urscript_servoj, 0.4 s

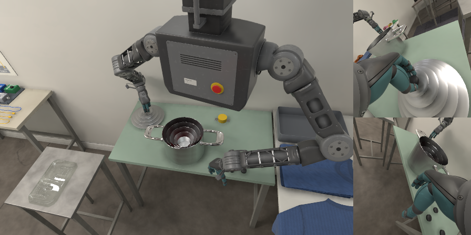R joints -17 48 -105 115 -53 -57 58, -141 -94 151, -7 -15 -99, 46 87 -17, 79, tips 15 0 124, 21 93 125, 4 94 126, -12 94 122. L joints -4 59 -32 54 -82 79 19, 183 567 83, 0 -2 -100, 62 78 -2, 25, tips 13 -25 124, 24 -64 126, 5 -65 126, -10 -43 56. Torso joints 622. Base. Camera -692 -291 1171, 58 40 -71, 47 -87 -11
servoj([-0.2915, 0.8306, -1.8269, 2.0014, -0.9202, -0.9938, 1.0142]) # right
rq_move(45) # right
set_thumb([0.015, 0.000, 0.124]) # right
set_index([0.021, 0.093, 0.125]) # right
set_middle([0.004, 0.094, 0.126]) # right
set_ring([-0.012, 0.094, 0.122]) # right
servoj([-0.0744, 1.0272, -0.5586, 0.9445, -1.4387, 1.3789, 0.3278]) # left
rq_move(189) # left
set_thumb([0.013, -0.025, 0.124]) # left
set_index([0.024, -0.064, 0.126]) # left
set_middle([0.005, -0.065, 0.126]) # left
set_ring([-0.010, -0.043, 0.056]) # left
set_torso([0.622])
set_base([0.000, 0.000, 0.0000])

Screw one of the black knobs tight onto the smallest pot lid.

rq_move(46) # right
servoj([-0.2046, 1.0304, -0.4308, 0.9267, -1.2143, 1.2831, 0.5414]) # left
rq_move(138) # left
set_thumb([0.015, -0.017, 0.124]) # left
set_index([0.024, -0.075, 0.125]) # left
set_middle([0.005, -0.076, 0.126]) # left
set_ring([-0.010, -0.042, 0.061]) # left
